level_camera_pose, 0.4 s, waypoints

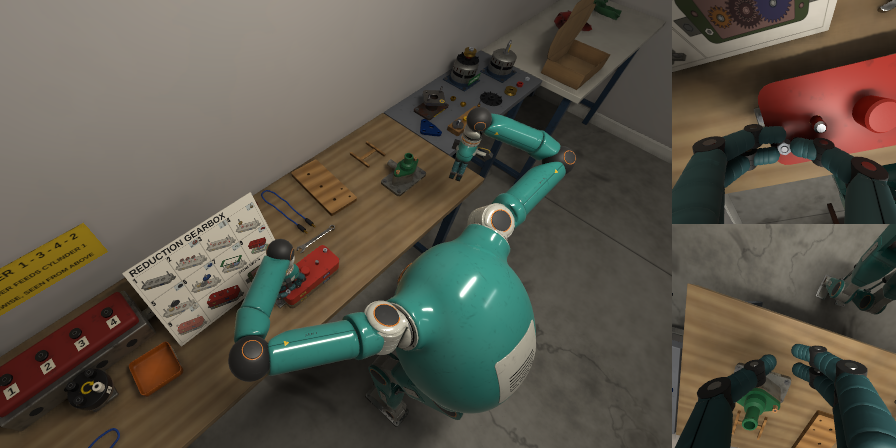R 444 990 946, -2 100 1, -42 0 -91, 16, tips 0 -17 146, 12 16 147, -12 16 146. L -130 1128 552, 0 100 0, 89 0 46, 6, tips 0 15 129, 12 -6 131, -12 -11 131. Base. Camera 1195, 2 81 59, 100 -2 0
R611748486498600501458500409016t500500500i500500500m500500500 L467782388500600500589500546006t500500500i500500500m500500500 B500500500

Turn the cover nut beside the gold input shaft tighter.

R611748486498600501458500409017m500501500 L468782388500600500591500542000t500478485i500515489m500521487
